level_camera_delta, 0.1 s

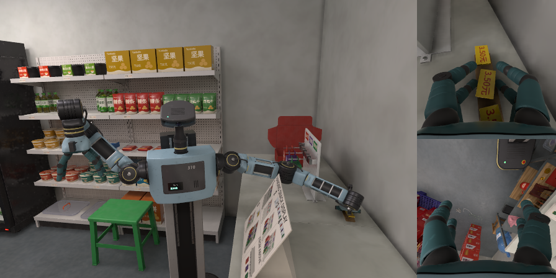R -450 309 795, 0 100 0, 98 0 20, 112, tips 19 -66 131, 19 66 131, -19 66 131, -19 -66 131. L 678 669 1126, 34 57 75, 91 0 -41, 31, tips 19 24 131, 19 -24 131, -19 -24 131, -19 23 131. Base. Camera 701, -1 25 97, 100 4 0

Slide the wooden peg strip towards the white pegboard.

R501500500500500500500i500500500m500500500 L500502499500500500499t500500500i500500500m500503500r500497500 B500500500
